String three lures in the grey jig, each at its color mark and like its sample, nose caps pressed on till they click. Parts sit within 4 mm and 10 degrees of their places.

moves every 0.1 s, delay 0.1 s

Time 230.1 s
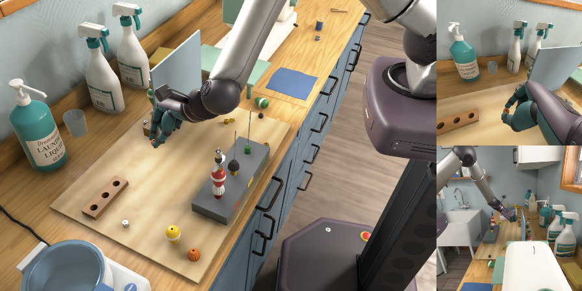C544 R470648414454586480461500592003t515533624i516557626m506544567r490541560l479541553e542539445

R567460496500504500500
R568461497500504500500e546457496
R568462496500504499500e550459495
R569465494500504499500
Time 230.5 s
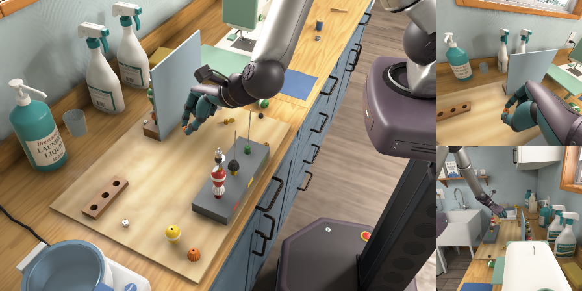C544 R487637413453586482464500593003t515533624i516557626m506544567r490541560l479541553e556525443

R569469493500504499500
R564478491
R555487489500503500500
R538496489
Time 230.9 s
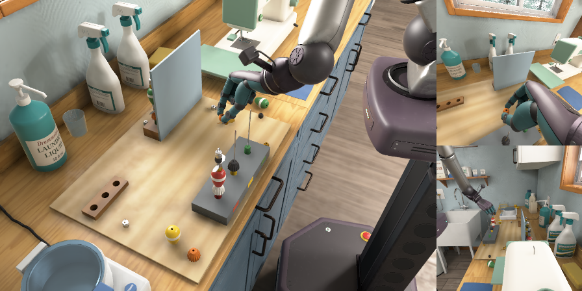C544 R509628410452586484468500595003t515533624i516557626m506544567r490541560l479541553e570516440

R521502491
R508503494
hold
hold
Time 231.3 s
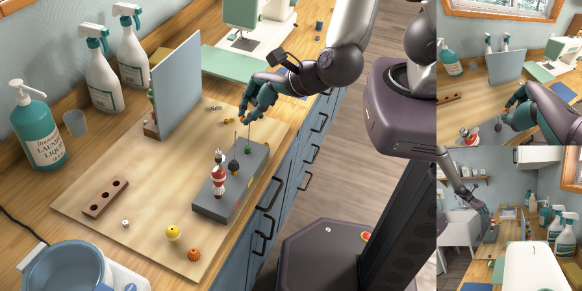C544 R514629407452586484469500595003t515533624i516557626m506544567r490541560l479541553e570515438

hold
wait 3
R497501499
R493502497
R490503495
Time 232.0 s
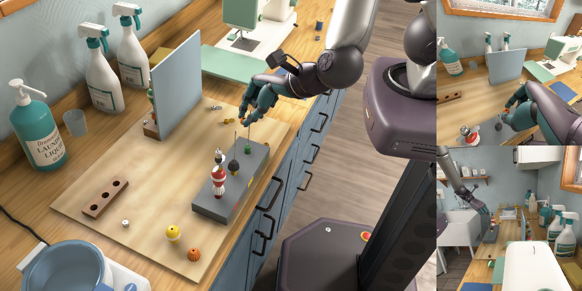C544 R513629407452586484469500595003t515533624i516557626m506544567r490541560l479541553e569516438

R489503494
R492504496
R496505498
R499506500
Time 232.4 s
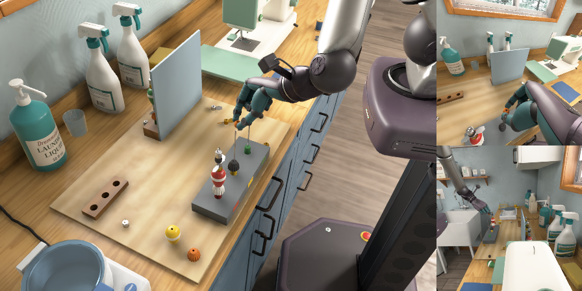C544 R510630405452586484469500595003t515533624i516557626m506544567r490541560l479541553e565518437

R501508500
R501511500
R501517500
R501528501
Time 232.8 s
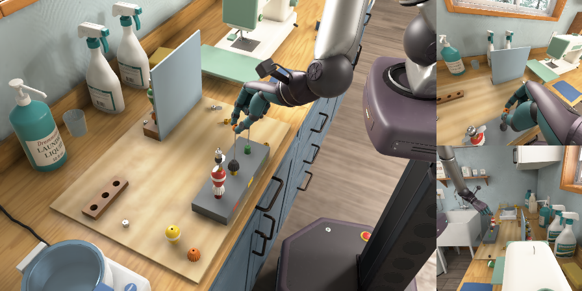C544 R510634405452586484469500595003t515533624i516557626m506544567r490541560l479541553e561520437

R501540501
R502549501e451540492
R502552501
R502545501
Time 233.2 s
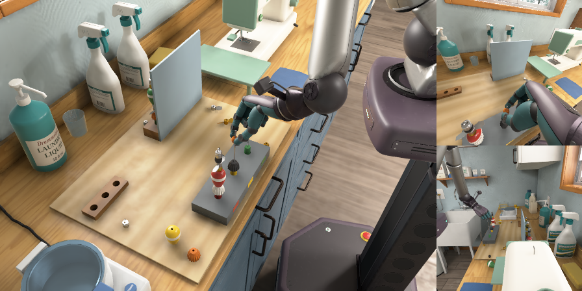C544 R509645405452586485469500595003t515533624i516557626m506544567r490541560l479541553e548530435

R502534501
R502520501
hold
hold
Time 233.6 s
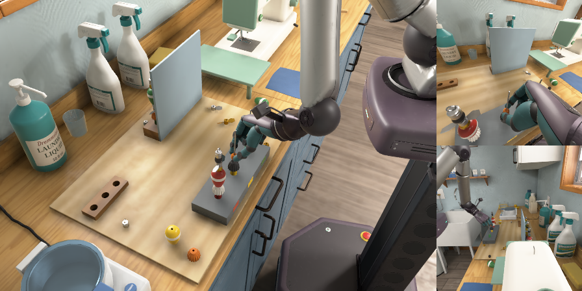C544 R510655405452586484469500595003t515533624i516557626m506544567r490541560l479541553e541538433

hold
hold
Rt500505499i501495499m500500499r500501499
R502498501t500502500i500498500r500500499
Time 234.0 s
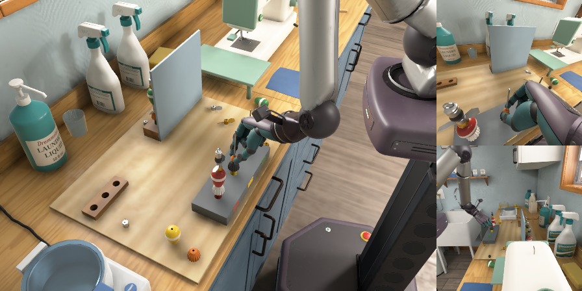C544 R510656405452586484469500595003t515532624i516558626m506544567r490541559l479541553e541538432

R505494501t500499500i500501500m500500501r500499500
R509488500500501500500t500497500i499503500m500500501r500500501
R520478496t500495499i499505499
R530470491500502500500t500490500i499513499m500500502r500500502l500499502
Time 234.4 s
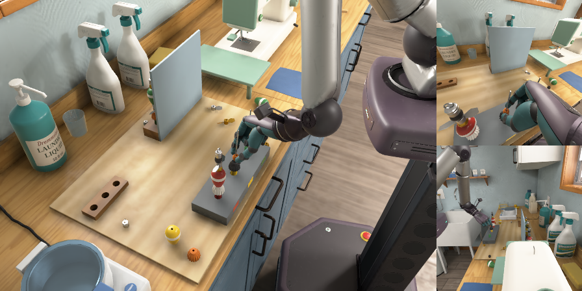C544 R512653405452586485470500595008t515529624i515560626m506544568r490541560l479541553e543536432

R538468484500503500500t500494500i499510499l499500503
R538471477500504500500i500506500m500501503r500500502
R526480465500504499500m500500502r500500502l500500502
R510490455500505499500m500500502l500500502e492508472
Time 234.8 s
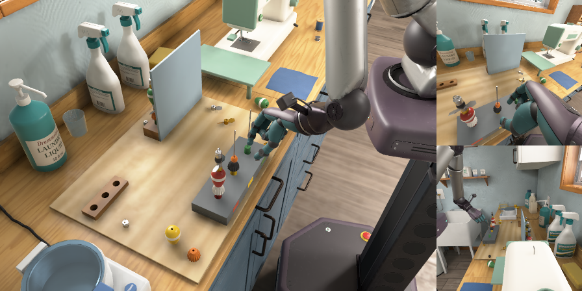C544 R522644399452586486473500596019t515523624i515570625m506544571r491541562l478541556e549529428

R491501447500505500500m500500502r500499504l501498503e480522467
R478510443500505500500m500500502r499500502e473532464
R468516443500505500500m500500502r499500502
R463519445500504500500r500500501
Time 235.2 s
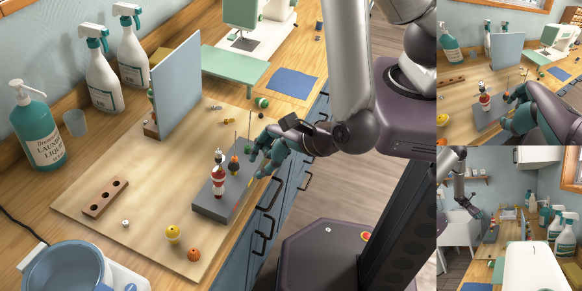C544 R517646382451587489478500598019t515523624i515570625m506544573r490540565l479539559e542537418

R458520448500504500500m500500502
R455521451500504500500
R452519458500504500500
R450518468500504501500
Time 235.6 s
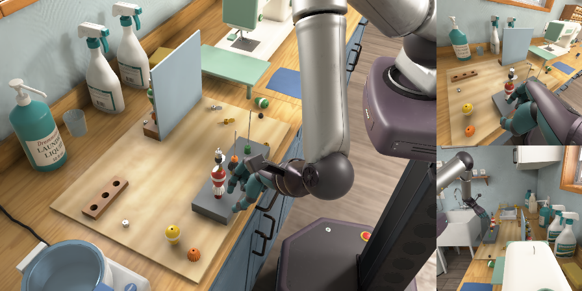C544 R502653365452587492483500599019t515523624i515570625m506544575r490540566l479539560e536549407

R449516483499504501500
R450515495
R460514503
R472514504
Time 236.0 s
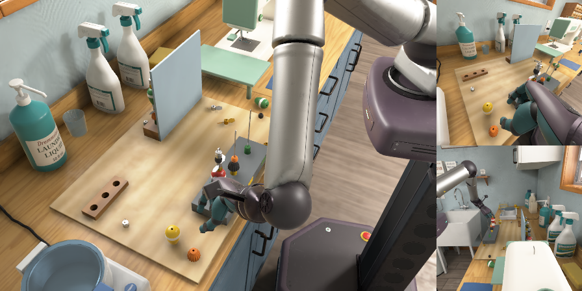C544 R487658362451587493487500599019t515523624i515570625m506544575r490540566l479539560e533557404

R485510503
hold
hold
R500500501
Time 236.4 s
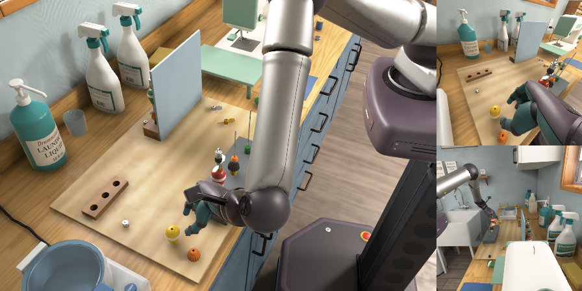C544 R485660363451587493486500599019t515523624i515570625m506544575r490540566l479539560e531559404

R501499501500501500500
R501499501
hold
R501499501500500500500
hold
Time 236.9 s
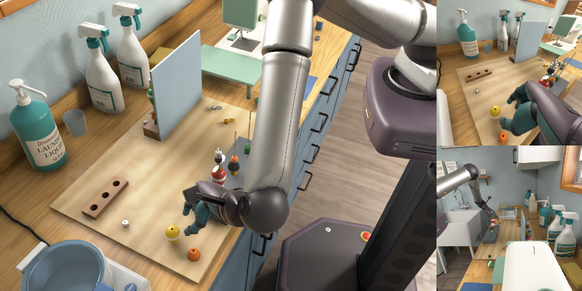C544 R484660363451587493487500599019t515523624i515570625m506544575r490540566l479539560e531560404

R501499501
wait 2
R496504500t500497500i500504500
R491510500
R485517500
R482522500
R483523500
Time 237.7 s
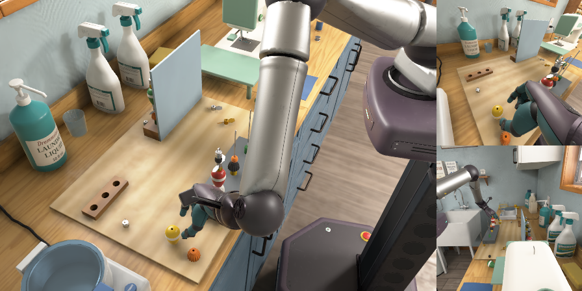C544 R481663363451587493487500599023t515521624i515574625m506544575r490540566l479539560e530564403

R486521499
R492514499
R496507500
hold
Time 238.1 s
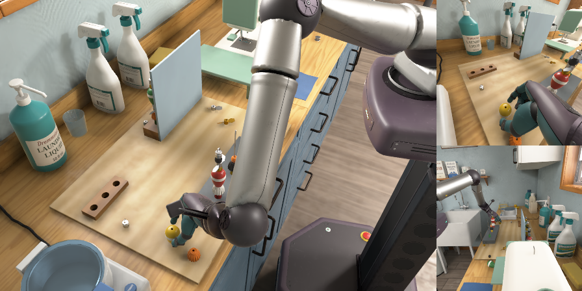C544 R477670362451587493487500599023t515520624i515574625m506544575r490540566l479539560e529569401

hold
hold
Rt501506500i500495500
hold
Ri500495500
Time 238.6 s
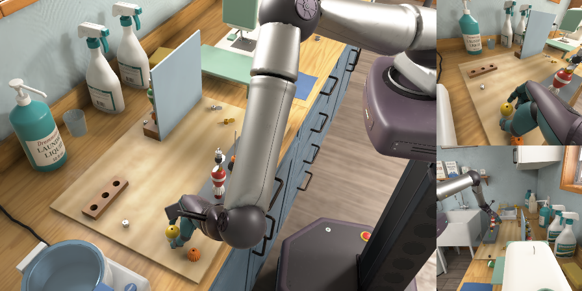C544 R477670362451587493487500599019t515523624i515572626m506544575r490540566l479539560e529569401

Rt500504500i500495500
Rt500499500i500499500
Rt500504499i500495499m500500498r500500499l500500499
R502498501t500506498i500494498m500500497r500500497l501500497
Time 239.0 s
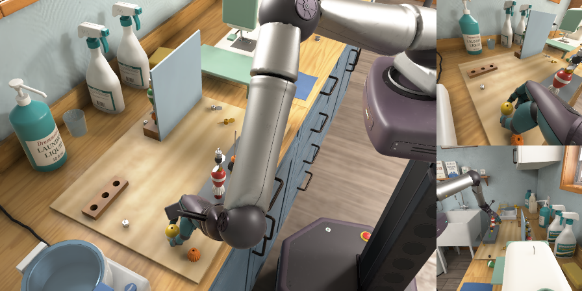C544 R477670362451587493487500599016t515525625i515569626m506544575r490540566l479539559e529569401

R503493500t501508498i501493498m500500497
R507486500m500500497r500500497l501501497
R519477498500499500500m500500497r500500497l500500497
R533471496500498500500t500506499m500500497r500500497l500500498
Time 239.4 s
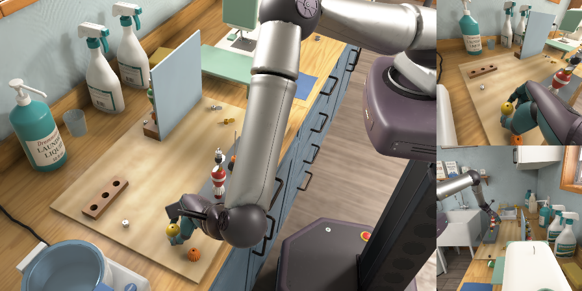C544 R478667362451587493487500599015t515526624i516568625m507544570r490540562l479539555e529566402

R548468495500497500500m500500497l500501498
R557468497500496500500m500500497r500501498
R560467507500496500500
R558466520500495500500e516460519
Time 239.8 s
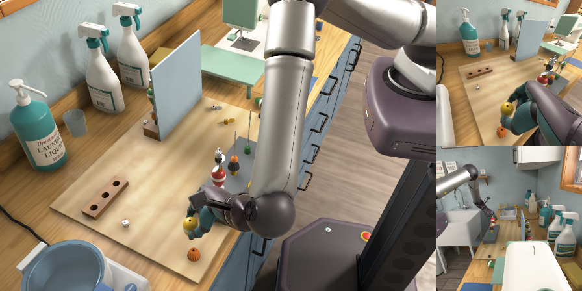C544 R491659361451587492484500599015t515526624i516568625m507544567r491541559l479540554e533556403

R552465534500496500500t501507499i500494499m500500499r499501499l500501499e517457529
R546464545500496500500e520455536
R539464552501496500500e524453541
R535464556501496500500
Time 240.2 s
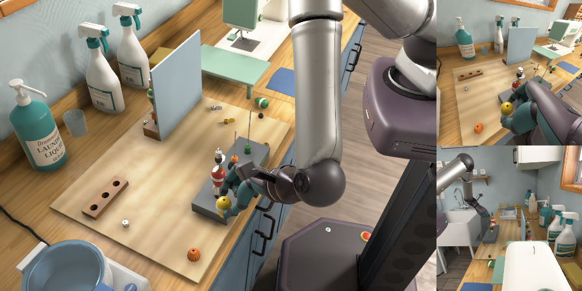C544 R506648370451586489479501598015t515526624i515568625m507544566r490541558l479541553e539542413

R530464559501496500500
R526463560500496500500
R521462561500496500500
R516461560500496500500
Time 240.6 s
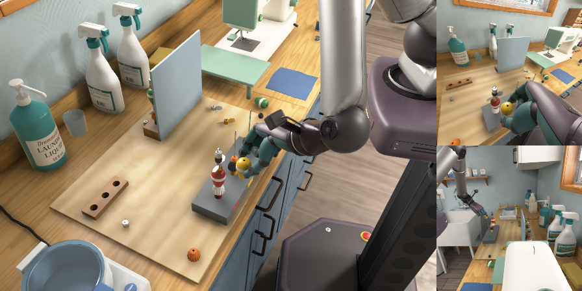C544 R515637387451586487474500597015t515526624i515568625m507544566r490542558l478541553e552527427

R510463557501496500500
R504468550
R498478537501498500500
R494488524
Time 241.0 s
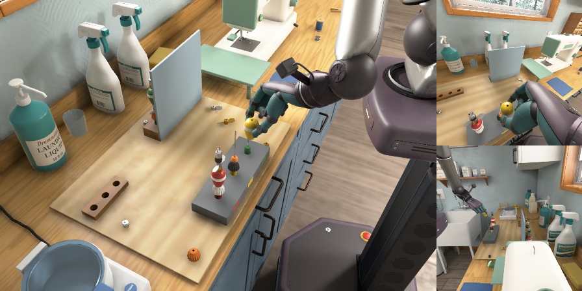C544 R518627404452586485471500596015t515526624i515568625m507544566r490542558l478541553e572514438

hold
R496498506
hold
R500499502500500500500
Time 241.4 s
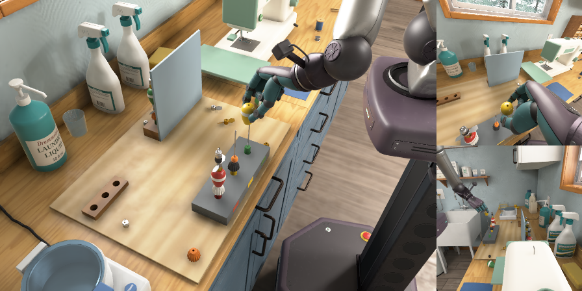C544 R516625408452587485470500595015t515526624i515568625m507544566r490542558l478541553e575513439

hold
hold
hold
R496501497501500500500
R490503494
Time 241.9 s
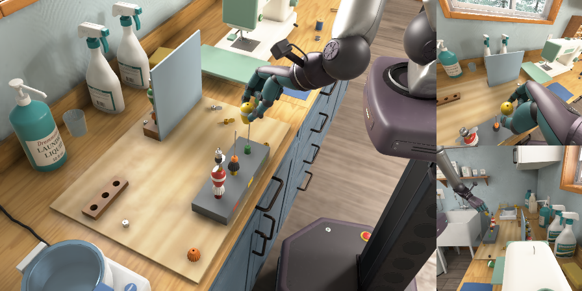C544 R515625408452587486470499595015t515526624i515568625m507544566r490542558l478541553e575513439

R485504491502500500500e474513501
R483504490502500501500
R488505493
R493506496
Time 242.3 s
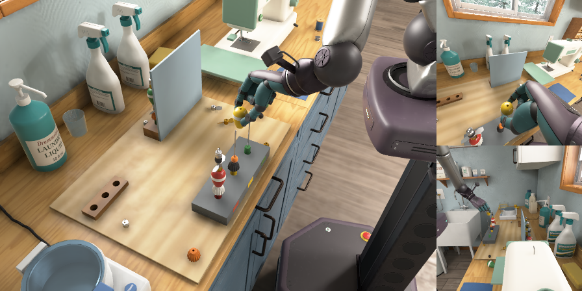C544 R511626405452587487470498595015t515526624i515568625m507544566r490542558l478541553e567517439

R498507498
R500508500
R501510501
R502514501
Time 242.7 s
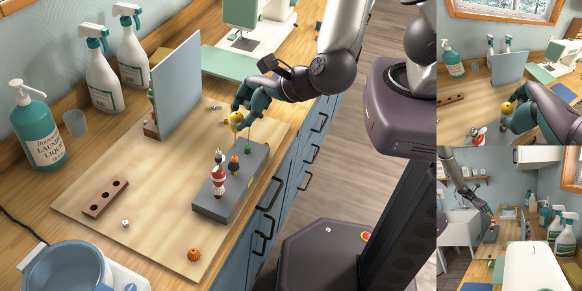C544 R510629404452587487470497595015t515526624i515568625m507544566r490542558l478541553e564519438

R502524501
R502534501
R501542501
R501544500
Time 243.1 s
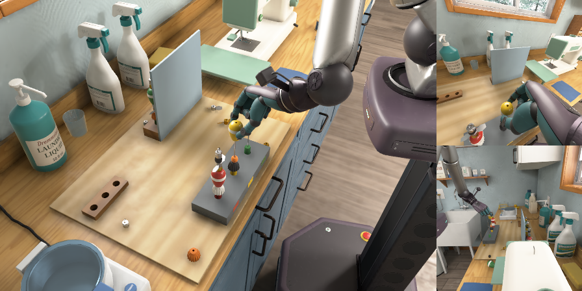C544 R510639404452587487470497595015t515526624i515568625m507544566r490542558l478541553e555525437

R502538500
R502529500
R502517501
hold
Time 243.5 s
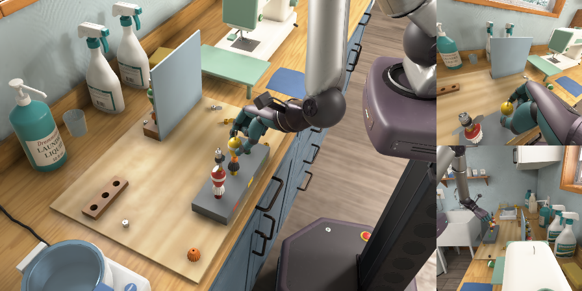C544 R510648404452587487470497595015t515526624i515568625m507544566r490542558l478541553e546533434

hold
hold
hold
Rt500505499i501495499
R502498501t500502500i500498500
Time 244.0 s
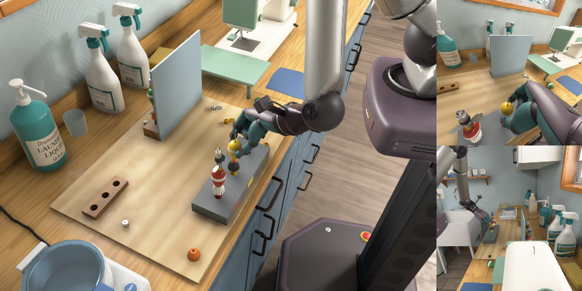C544 R510649404452587487470497595015t515526624i515569625m507544566r490542558l478541553e545534434

R505492502t500499500i500501500
R508484503500501500500t500497500i500503500
R515469505500506501500t500495500i500505500e525477506
R522456508499511502500e537468507
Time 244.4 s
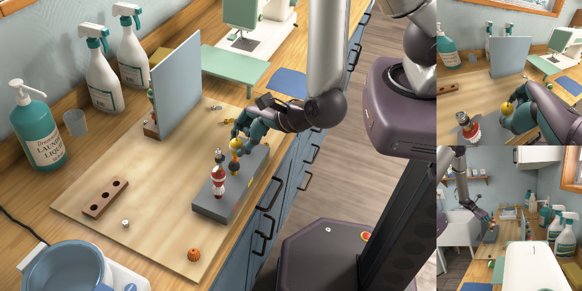C544 R511645405451587488471497596019t515523624i515572625m507544566r490542558l478541553e548530434

R531451515499518503500t500497500i500502500m500499504r500499503l500498502
R537454524499522503500m500500506r500499505l500499504
R541467535499525504500m500500506r500500504
R542481545499526504500m500500504r500501503l500500503
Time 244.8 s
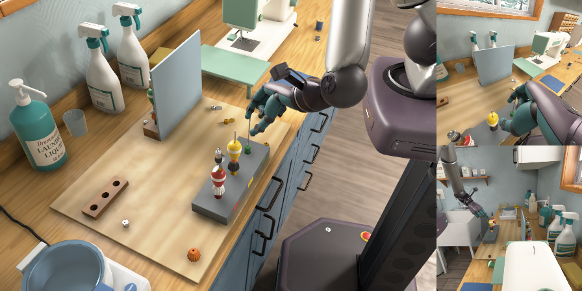C544 R521631411447585497491498600023t515521624i515574625m507544571r490541563l478540556e562519436

R539500551499526504500m500500503r500500502
R534515554500527504500r500500502l500500502
R528530553500527504500
R522540552501527504500r500500501l501500501
